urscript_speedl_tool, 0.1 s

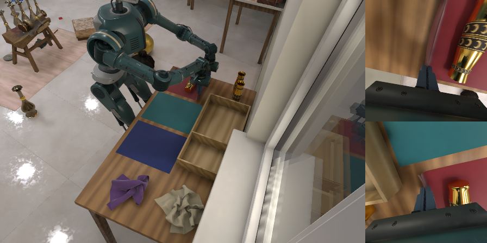R 170 1065 1158, 5 100 -3, -92 6 38, 2. L 231 1063 1299, 5 100 -3, -92 6 39, 2. Base. Camera 1102, 5 76 65, 100 -6 0

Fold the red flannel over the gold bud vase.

speedl(in_tool([0.001, 0.041, -0.073, 0.20, 0.00, 0.00]), a=5) # right
rq_move(248) # right
speedl(in_tool([0.002, 0.039, -0.072, 0.20, -0.02, 0.00]), a=5) # left
rq_move(249) # left
set_base([0.000, 0.000, 0.00])
